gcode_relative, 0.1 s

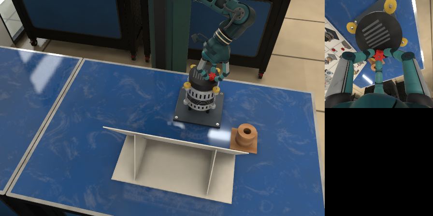R 55 557 212, 0 0 -100, -97 25 0, 25, tips 0 -21 151, 19 11 151, -17 10 152. Base. Camera 614 1116 981, -33 -53 -78, -84 54 -1

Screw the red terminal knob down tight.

G91 G1 X0.0 Y0.0 Z0.0 A0.0 B0.0 C0.0 S9.3
M100 (thumb) 0.0 -1.1 0.7
M100 (index) 1.3 0.7 0.8
M100 (middle) -1.5 1.0 1.0
